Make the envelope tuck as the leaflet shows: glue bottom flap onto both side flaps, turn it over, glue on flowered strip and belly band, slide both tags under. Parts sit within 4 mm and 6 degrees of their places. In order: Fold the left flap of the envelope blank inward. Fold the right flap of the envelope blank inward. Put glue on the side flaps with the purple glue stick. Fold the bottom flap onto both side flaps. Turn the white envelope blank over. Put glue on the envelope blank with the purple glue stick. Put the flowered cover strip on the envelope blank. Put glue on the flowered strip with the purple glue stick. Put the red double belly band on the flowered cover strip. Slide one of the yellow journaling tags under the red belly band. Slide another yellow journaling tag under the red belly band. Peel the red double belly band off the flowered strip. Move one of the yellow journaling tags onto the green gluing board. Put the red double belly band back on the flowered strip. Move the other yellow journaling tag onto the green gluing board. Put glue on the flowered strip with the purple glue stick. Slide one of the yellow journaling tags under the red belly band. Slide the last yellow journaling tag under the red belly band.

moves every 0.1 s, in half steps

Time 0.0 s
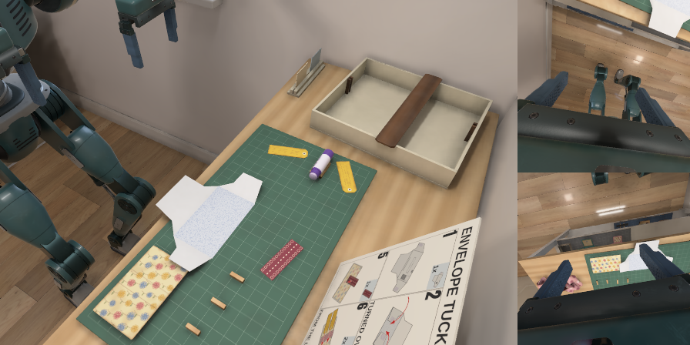C547 R405592357500600501545499590110e346550312 L444605432501600500455500411110e449563506

hold
B504501499
B513505497
B526509494
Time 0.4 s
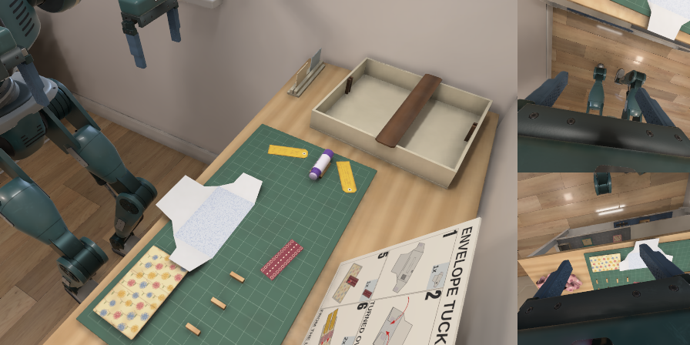C547 R407591356500600501545499589110e348550311 L446605431501600500454500411110e451563505

B539513490
B549516488
B554518487
B557519486
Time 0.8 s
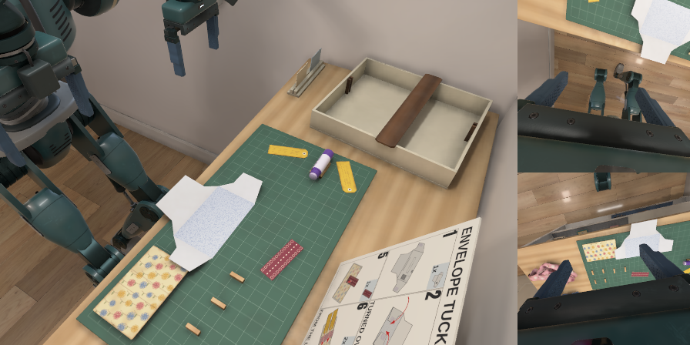C547 R428592350500600501548499587110e364550308 L470605423501600500451500413110e474563498

B557518486
B553517487
B545515489
B536512491
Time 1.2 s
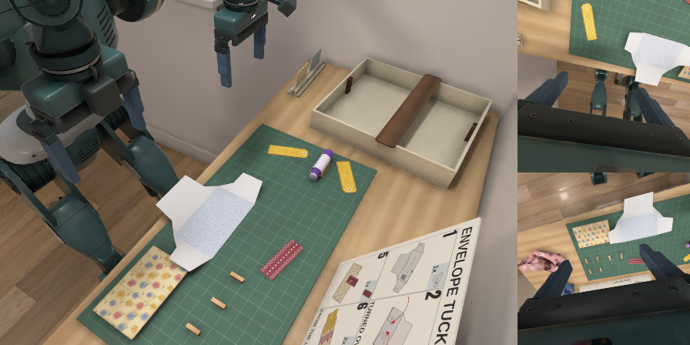C547 R446592343500600501551499586110e383550303 L491605415500600500448500415110e501563489

B525508493
B512504497
hold
hold
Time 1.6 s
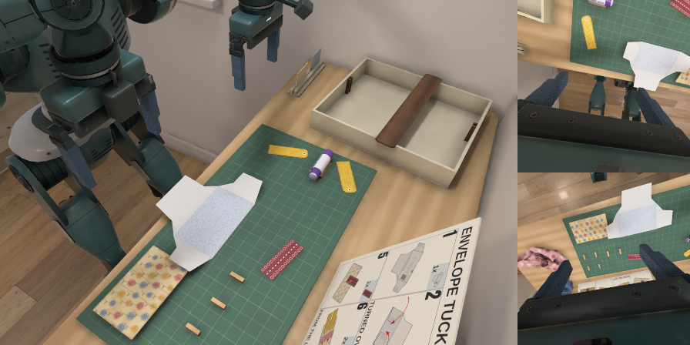C547 R452592341500600501552499585110e389550301 L497605412500600500447500415110e509563486

hold
hold
hold
hold
hold
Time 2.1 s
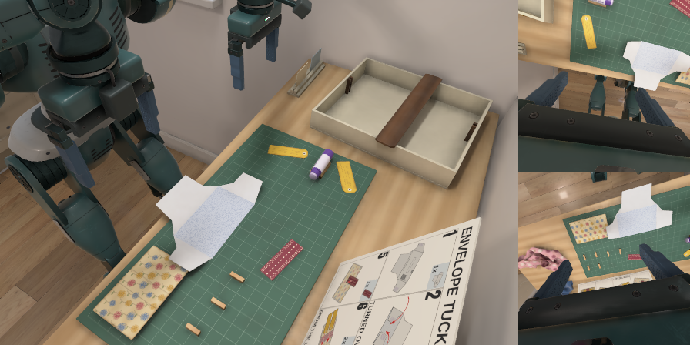C547 R452592341500600501552499585110e389550302 L497605412501600500447500415110e508563486

R500508500e500506500 L500508500e500506500
R500522500e500522500 L500522500e500522500
R500536500e500538500 L500536500e500538500
R500542500e500544500 L500542500e500544500
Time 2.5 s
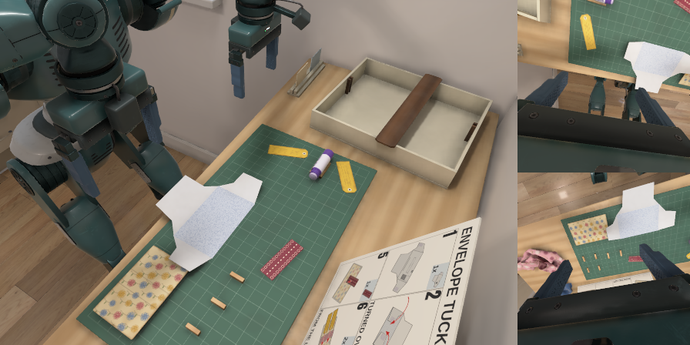C547 R452597341500600501552499585110e389554301 L497611412500600500447500415110e508567486

R500540500e500542500 L500540500e500542500
R500530500e500532500 L500530500e500532500
R500514500 L500514500
hold
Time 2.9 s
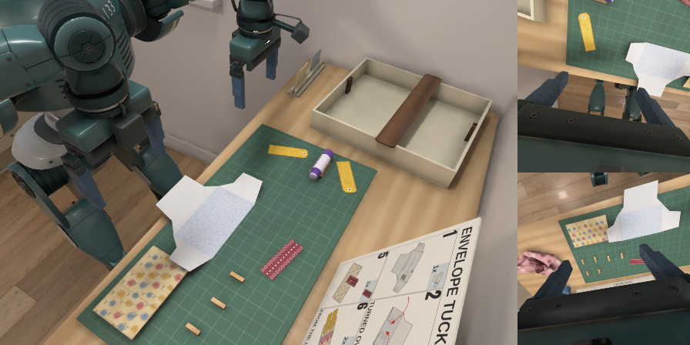C547 R452603341500600501552499585110e389561302 L497616412500600500447500415110e508574486

hold
hold
hold
R508540474508544502500 L495538477500456500472
R518578449517586504500 L492576456500412500500
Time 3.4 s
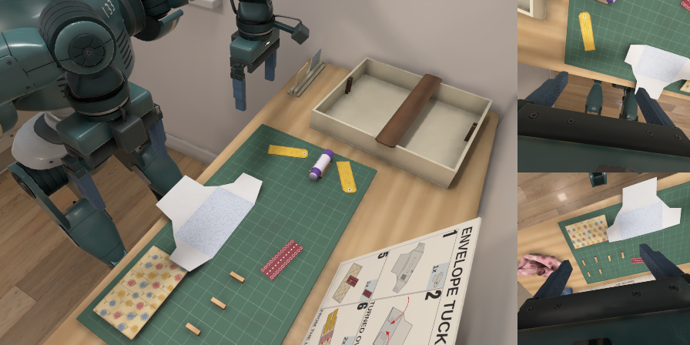C547 R453605340500600503563498578110e388563301 L497619411501600499459500409107e509574484

R521594435519600505500e474544481 L490590445501398502500
R520592441518602506500e476542484 L489588448500398500500
R518590442518602506500e474542485 L489588451499396498500
R520590441517600504500e476542487 L490586450499396498500
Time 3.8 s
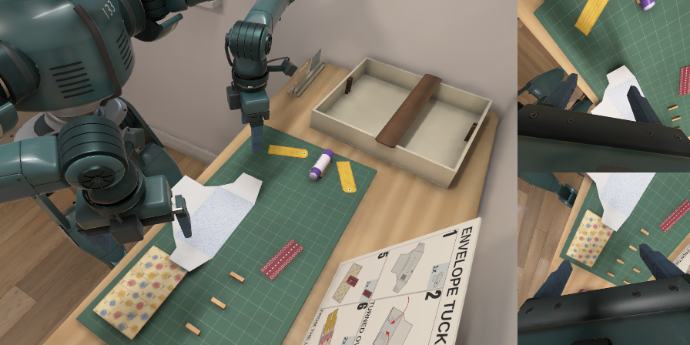C547 R457626326503599517599495511110e383572297 L494639399500600500534500406082e511580472

R520592441517602504500e479540489 L489588448498396501500
R519584446517594504500e481530493 L490580452498404501500
R511552465510558501500e488518496 L494550471499440498500
R503516489503520501500 L498516492499480498500
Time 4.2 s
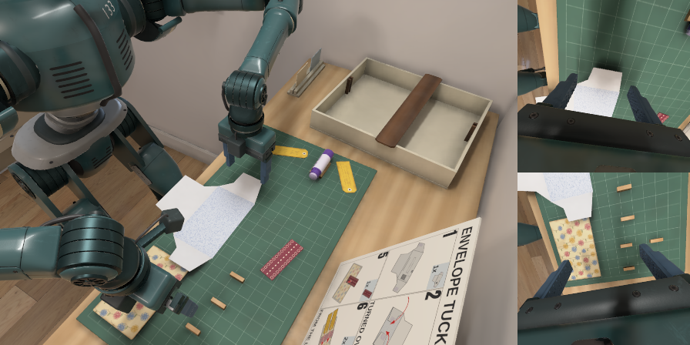C547 R461643315513596523586501449110e380579295 L492655389500600500584500446082e512587461

L500500500
hold
hold
hold
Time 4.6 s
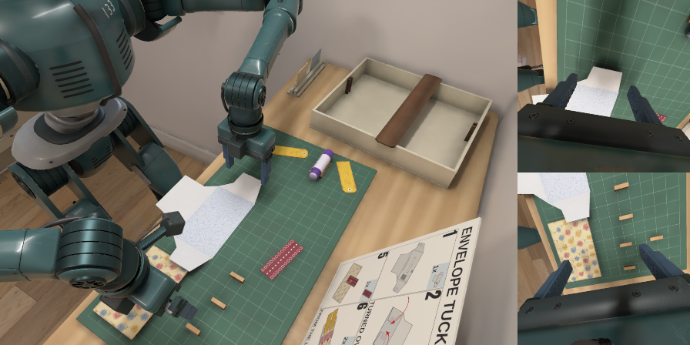C547 R461643315513596523585501448110e379579295 L492655389500600499585499447082e512587461

L505514497
L509528495
L506532494
L502528496
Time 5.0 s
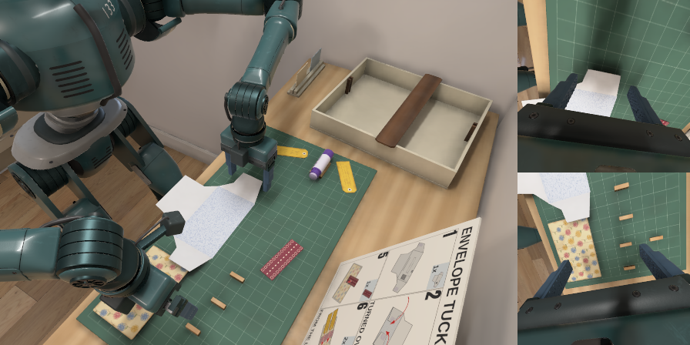C547 R461642315513596523585501448110e379579295 L494660388500600500585499447082e512590460

L500524500
L501516502
L500508500
hold
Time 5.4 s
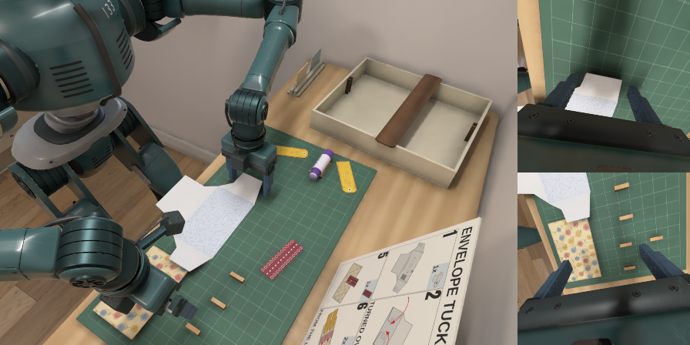C547 R461642315513596523585501448110e379579295 L494663388500600499585499447082e512591460

hold
L500500500500500500476
hold
hold
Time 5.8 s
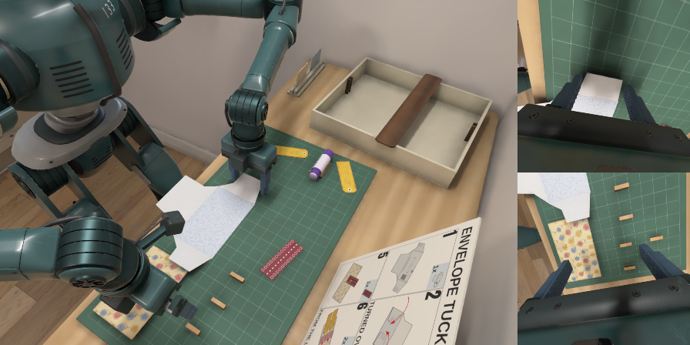C547 R461642315513596523585501448110e379579295 L494663388501600499585499447064e512592460

hold
hold
hold
hold
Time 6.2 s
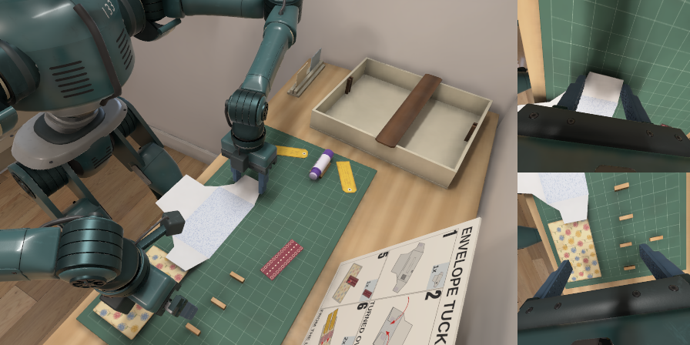C547 R461642315513596523585501448110e379579295 L494663388500600499585499447058e512592460

hold
L500500500500500500516
hold
hold
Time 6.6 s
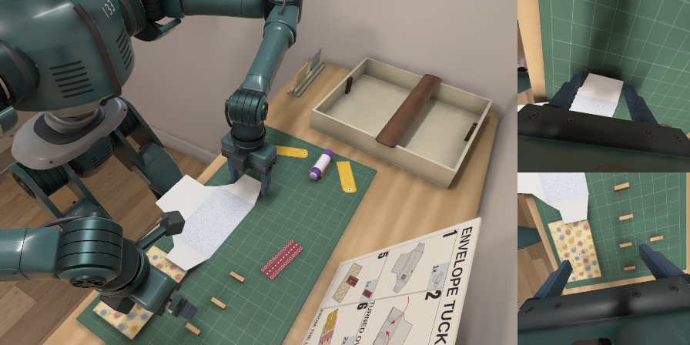C547 R461642315513596523585501448110e379579295 L494663388500600499585499447072e512592460

hold
L500504500500502500500
L501510502500506500500
L501510502500506500483
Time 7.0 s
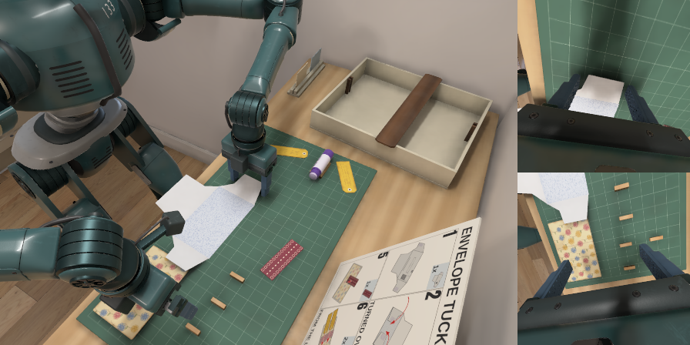C547 R461642315513596523585501448110e379579295 L494665389500600500583499444074e512592460

hold
hold
L500500500
hold
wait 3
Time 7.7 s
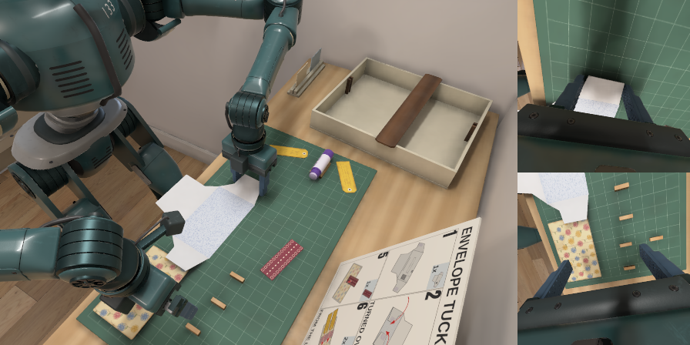C547 R461642315513596523585501448110e379579295 L494665389500600499583499444063e512592460

L520500495500504500500
L543500490500508500500
L557502486500510500500
L562500483500510500500
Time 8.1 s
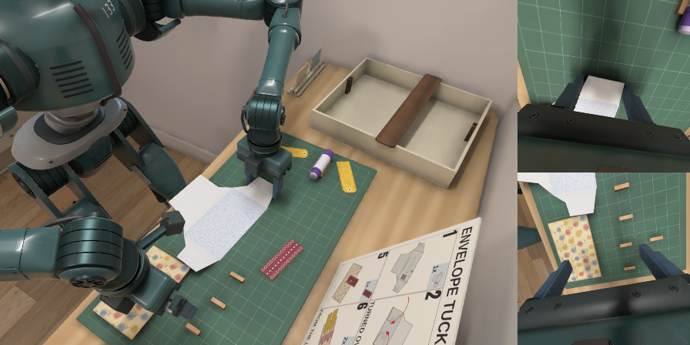C547 R461642315513596523585501448110e379579295 L503665386500600500579500439063e512593459

L564500482500510500500
L562500483500510500500
L557500486499508498500
L548500487499508498500
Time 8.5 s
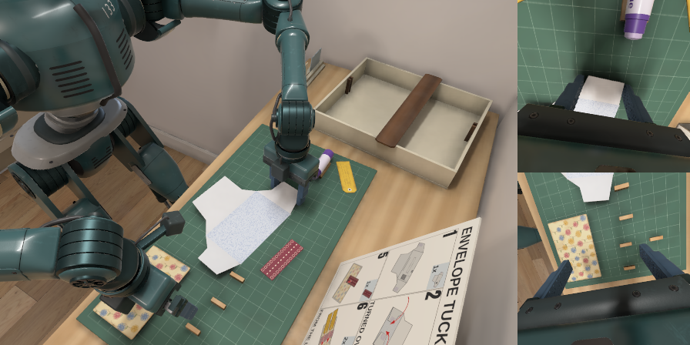C547 R461642315513596523585501448110e379579295 L516665383500600499575500434063e511594456

L528500492
L510500496500502500519
hold
hold
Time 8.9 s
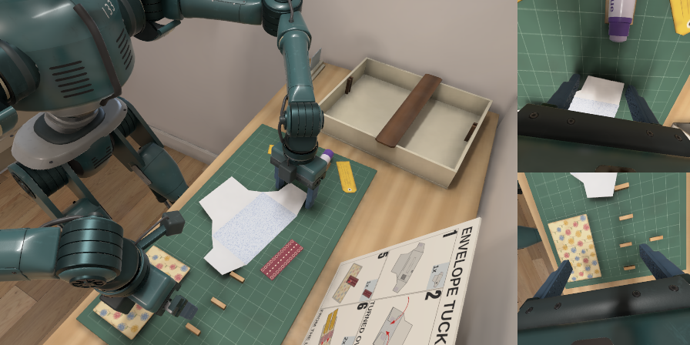C547 R461642315513596523585501448110e379579295 L519665382500600499574500433075e511594455

hold
hold
hold
R530510538507506493460 L500468500e501476502
R559520574515510486460 L501440502497500502460
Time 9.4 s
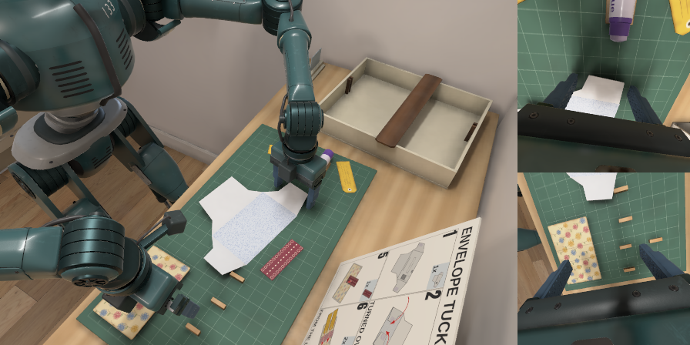C547 R464643318516596525585500447110e381579295 L519662382500600499574500433082e511592455

R569524589517512485460 L512456512479500520460
R569522589517512485460 L522490524460500538460
R570522591518512484460 L529504532451502546460
R569522589518512484460 L527504528452502544460
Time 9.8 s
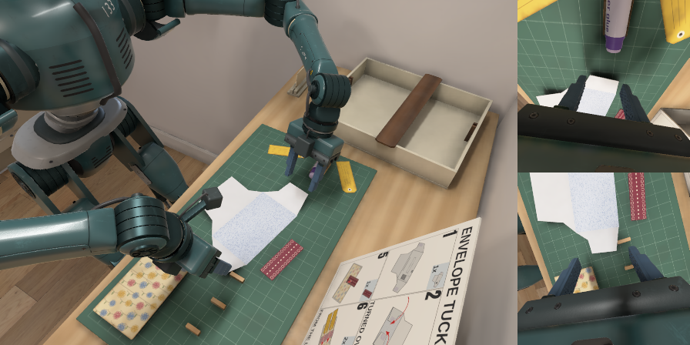C547 R479648338528589535579499439073e393583296 L523657386477594475573500432052e512596471

R568524588517512485460e560516517 L518502517469500526460
R567524586518510487460e562518521 L507502507489500509460
R557526573513508490460e559516523 L500500500498500501467
R544528557507504493460
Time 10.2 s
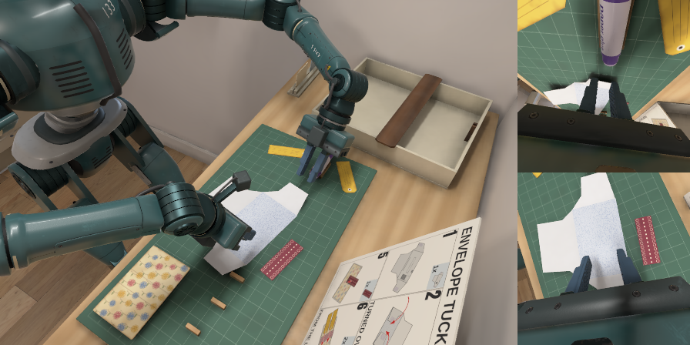C547 R491653354538582542575500434042e406587301 L525657388466586463573499432020e511601476

R525518534502502496463 L500500500
hold
hold
R500500500
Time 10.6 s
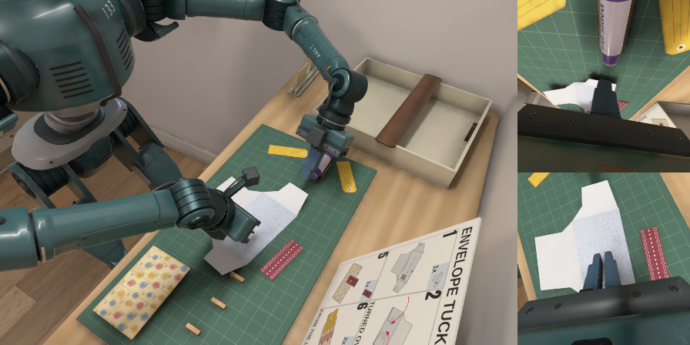C547 R495656360540581543574499433006e410589303 L525657388466586463573499432000e511601476

R500504500 L500506500
R500516500 L496526498502498499500
R500530500 L491546494
R501538502500498500500 L489536490
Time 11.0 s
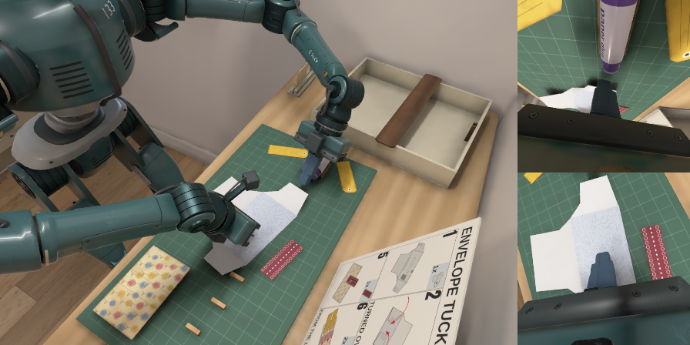C547 R496660360540581543574499433000e410590303 L524662388467587463574499432000e511603475

R501536502 L488510488
R500520500 L482484483
L478470476
L473468467
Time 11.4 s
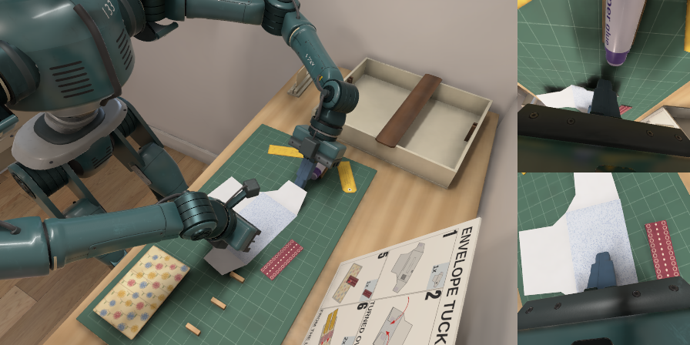C547 R496664360540581543574499433000e411593303 L520661384467587463574499432000e511603474

L472472466e504482479
L468484463
L465498463
L466512464
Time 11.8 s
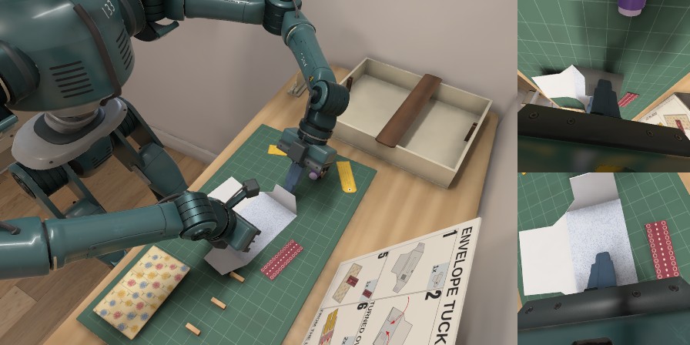C547 R496664360540581543574499433000e411593303 L513657376467587463574499432000e512601468

L471522468
L481532477
L489536486
L494536494
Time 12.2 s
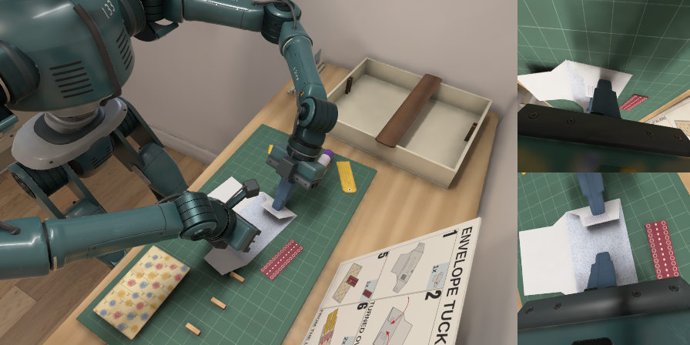C547 R496664360540581543574499433000e411593303 L509663371467587463574499432000e511604464

R497500499499500503500 L499534498
R495472496494500506500 L500528500
R493442485489500509500
R479444466491500508500
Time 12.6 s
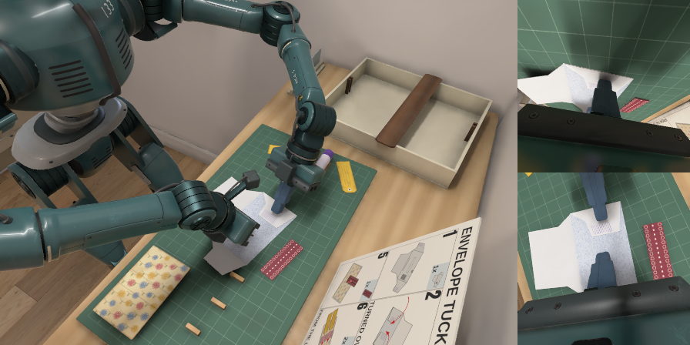C547 R494658359537584540574499433000e411588303 L508664371467586462574499433000e511605463

R460466447495500508500
R446486430
R439496420
R439500420e417502476
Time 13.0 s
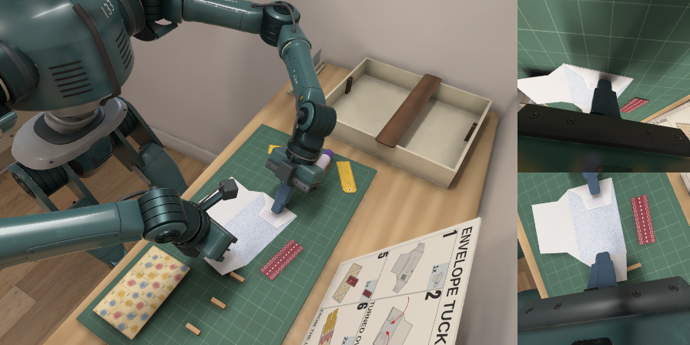C547 R485653347535586538574499433000e396586297 L508664371467586462574499432000e511605463

R443506427e423504482
R464522452e454508490 L498522501
R486542481e489516497 L498516501
R501550497e507520500 L499512503
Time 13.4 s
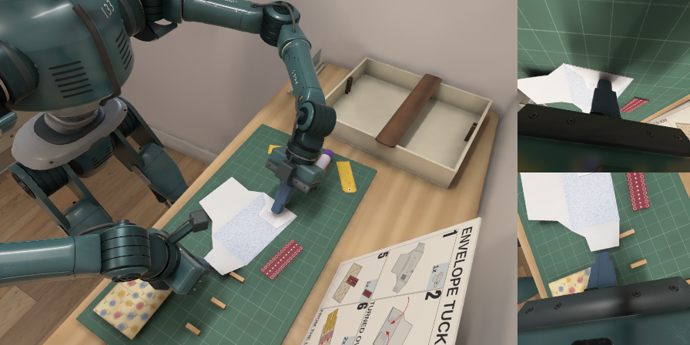C547 R474656334535586538575499433000e386588295 L508664370467586462574499433000e511605463

R507546503 L499508503
R510528508 L499506503
R513508513
R518484517
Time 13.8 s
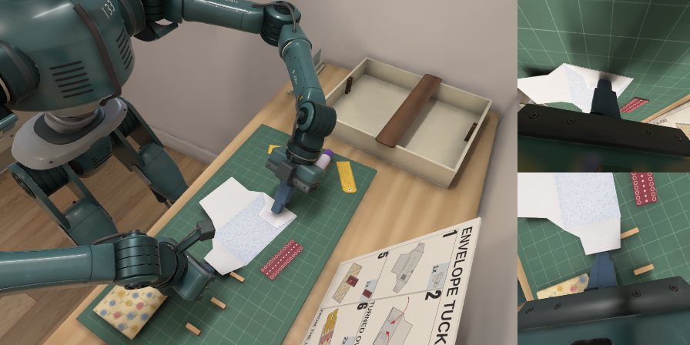C547 R476663336534586538575500433000e389591295 L508664370467587462574499433000e511605463

R522470524
R529468532
R530474533
R534484536
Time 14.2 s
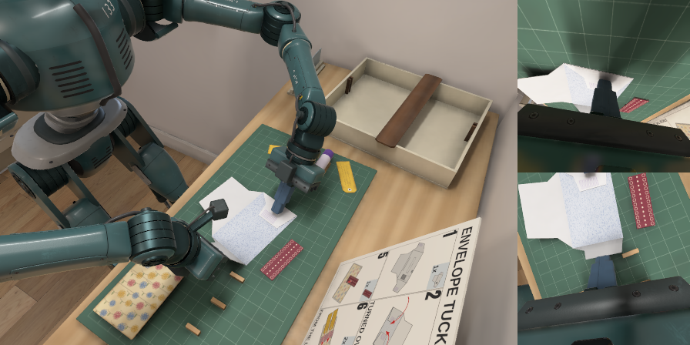C547 R482657342534586538575500433000e395588297 L508664370467587462574499433000e511605463

R535496537
R534512536
R530524533e540502515
R521532522
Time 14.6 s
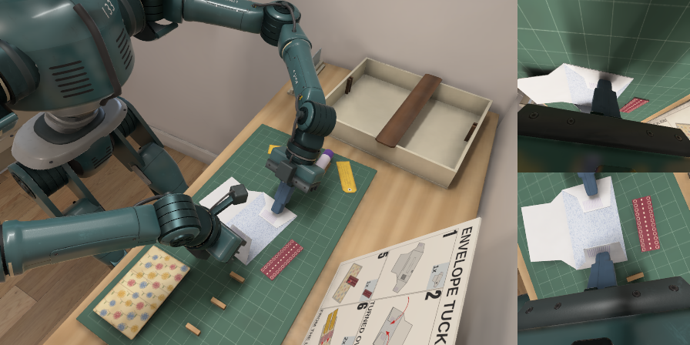C547 R489659350534586538575500433000e404588300 L508664371467587462574499433000e511605463

R513536513
R506538506
R501534502
R500526500
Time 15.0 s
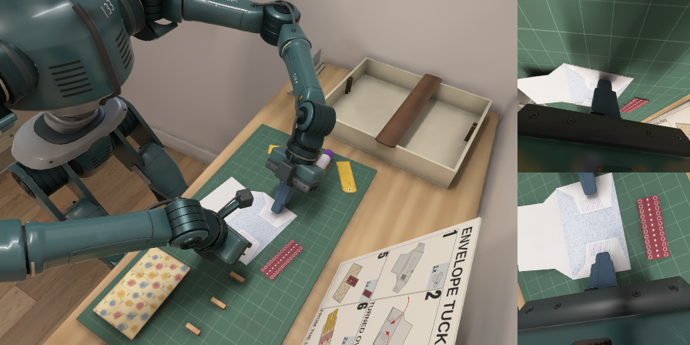C547 R490664351535586538574499433000e407591301 L508664371467587462574499433000e511605463

hold
hold
hold
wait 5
R496496498 L504476502
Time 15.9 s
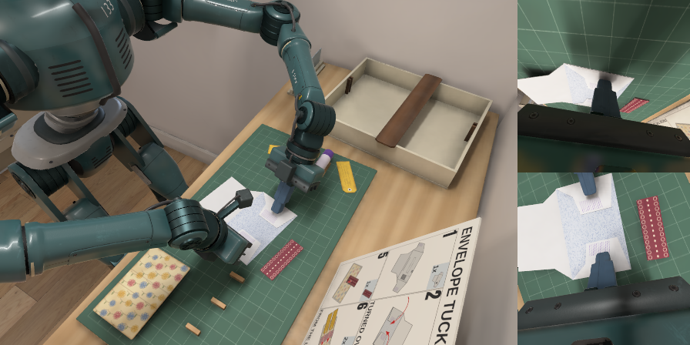C547 R491664351535585538575499433000e407591301 L508664371467587462574499433000e511605463

R493466493497498502540 L509446511501500502540
R488446484488488500540 L524442528500496500540
R478450479478476499540 L536462548502494499540
R470468467468460498540 L551484565502492499533
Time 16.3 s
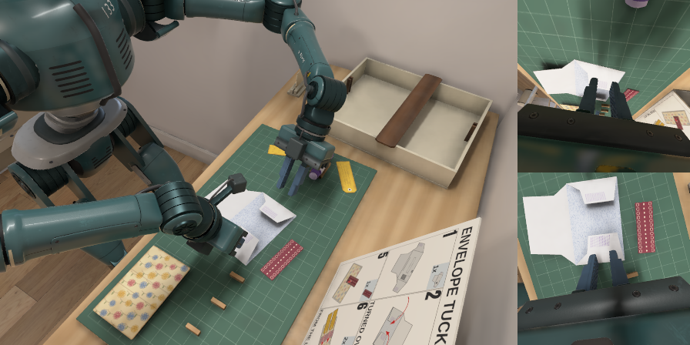C547 R487655348530590532583492444024e404585300 L515654379469587462576499435026e512600470

R464482456458448497540 L560496576502490499500
R459488452454446498539e486464499 L565498582502490499500
R457488453454444498500e483462499 L567498583502490499500e495488557
R458488455454444498500 L566500581502490499500
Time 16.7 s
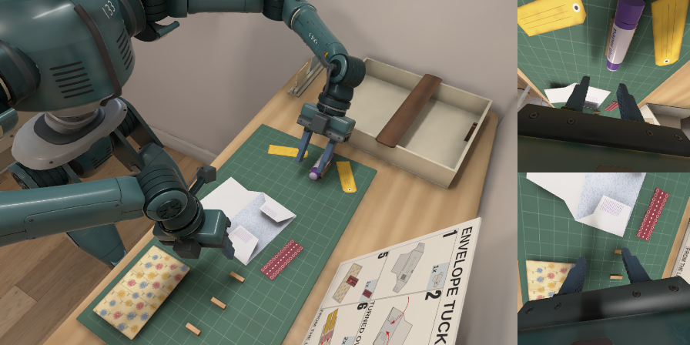C547 R478652337524597511597477489060e400578300 L529654396473588461581499441045e511598483

R458488455452444499500 L565502580502490499500
R458490455452444499500 L555512570502494499500
R457490453454444498500 L542518554
R456490454455444499500 L522512529
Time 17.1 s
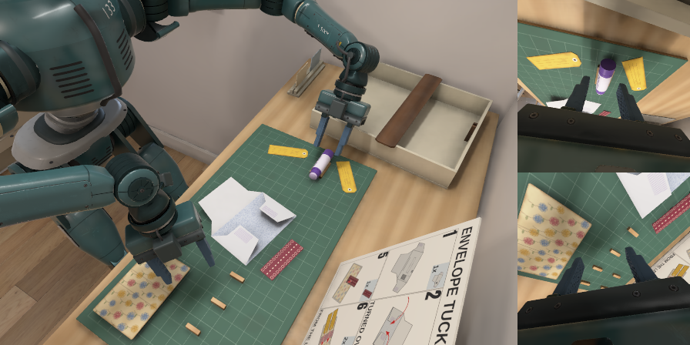C547 R469650328526596489592479532068e393573299 L539656409474588460583499444045e509598491

R456490454455444499500 L508504509
R458490455454444498500e443508488
R461490459457448498500e438522487
R474496473474468500500e457520491
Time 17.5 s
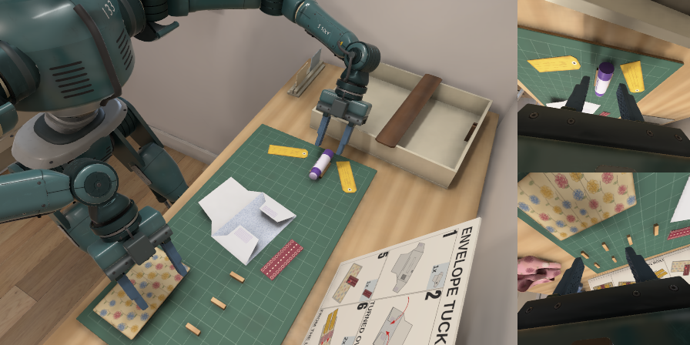C547 R459647318537587468567498574068e381574296 L540656410474588461583499444045e509599491

hold
R501500502498500501500
R501500502
hold
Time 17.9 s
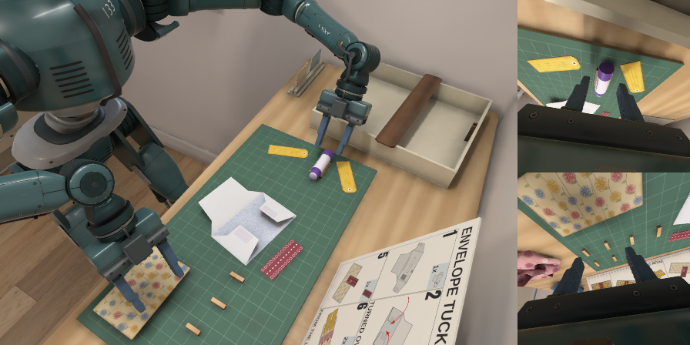C547 R459647318537587467566500575068e379575296 L540656410474588461583499444045e509599491

hold
hold
L500518500500496500500
L498534501500492500500
L499534503
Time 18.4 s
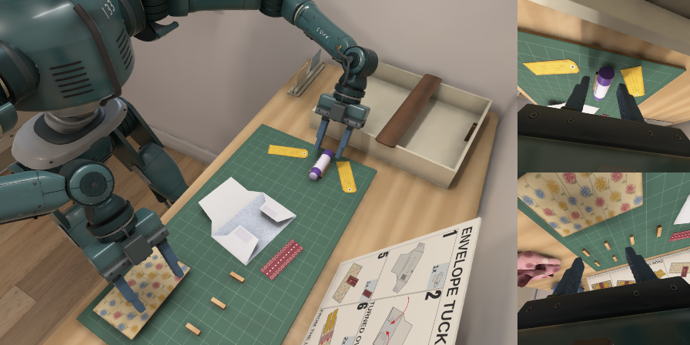C547 R459647318537587468566499575068e379575296 L540660410476588460585499447045e508600491

L501526502
L500518500
L500512500
hold
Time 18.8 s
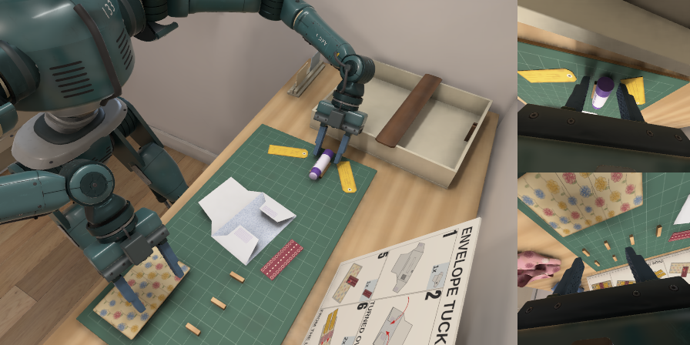C547 R459647318537587468566499575068e379575296 L540664411476588460585499447045e508602491

hold
L500500500500500500460
L500500500500500500460
L500500500500500500460
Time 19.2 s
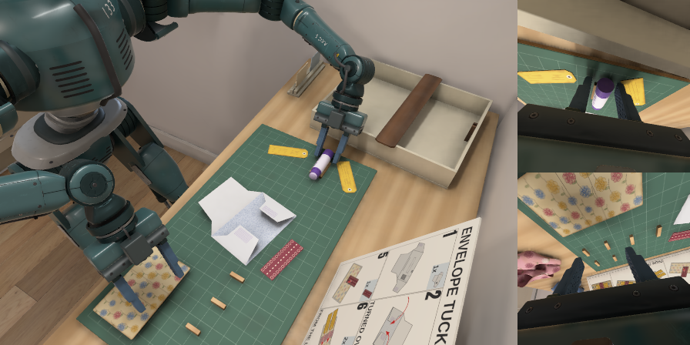C547 R459647318537587468566499575068e379575296 L540664411476588460585499447034e508602491

L500500500500500500466
hold
hold
hold
hold
